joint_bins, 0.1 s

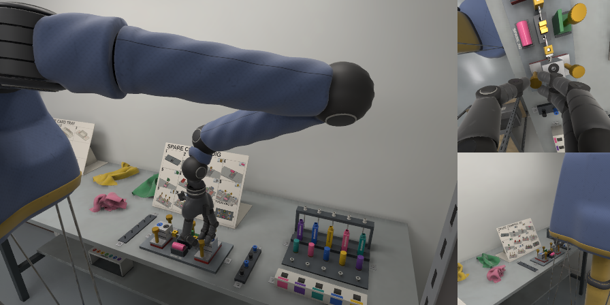R joints 73 65 -115 133 -64 -31 171, 404 -344 900, 0 0 -100, 95 -33 0, 13, tips 0 -18 176, 15 17 178, -15 18 178. Torso joints 916. Base. Camera -276 -783 1543, 83 40 -38, 42 -91 -3

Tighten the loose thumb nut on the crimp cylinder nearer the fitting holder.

128 128 128 128 128 128 128 0 128 126 128 128 130 128 128 130 128 128 128 128 128
